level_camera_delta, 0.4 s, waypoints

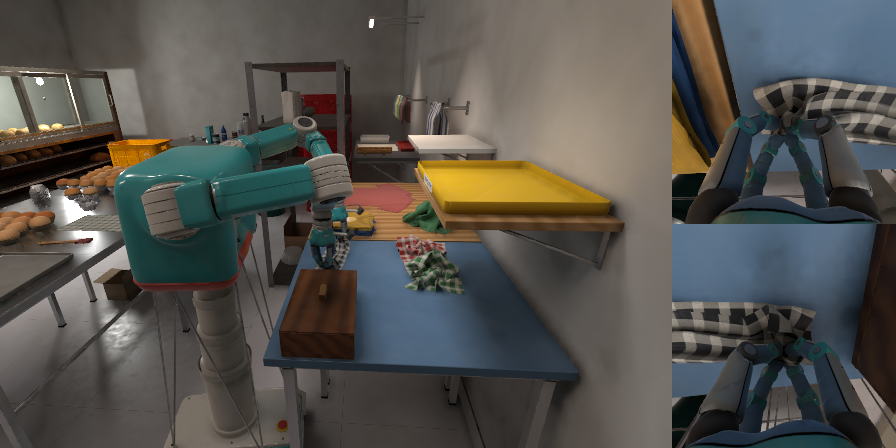R -50 527 964, 0 100 -1, -84 -1 -54, 0, tips 0 -10 122, 10 0 122, 0 3 124, -7 0 121. L -7 527 1170, 0 100 0, 62 0 -78, 4, tips 0 11 120, 14 0 122, 0 -6 120, -5 0 122. Base. Camera 567, -1 38 93, 100 2 0

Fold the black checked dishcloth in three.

R488510501501501500500t500529476i464500465m500463457r534500467 L492509502500500500496t500476482i461500466m500532468r535500462 B500500500
